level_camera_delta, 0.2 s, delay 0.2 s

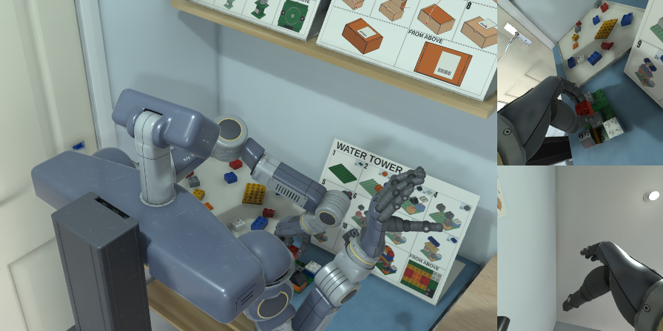R 318 700 881, 91 -41 -8, -40 -90 16, 96, tips 15 -12 123, 21 106 124, 4 106 125, -13 107 122, -28 104 102. L 123 1144 1236, -1 100 0, 76 1 -65, 25, tips 15 -26 124, 24 -67 125, 7 -67 125, -10 -42 56, -22 -42 51. Base. Camera 1229, 0 58 82, 100 -1 0

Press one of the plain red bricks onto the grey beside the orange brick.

R500500501500500500500t500500500i500500500r500500500 L507527492500502499485t504464485i497519494m499518493r500500500l500500500 B500500500
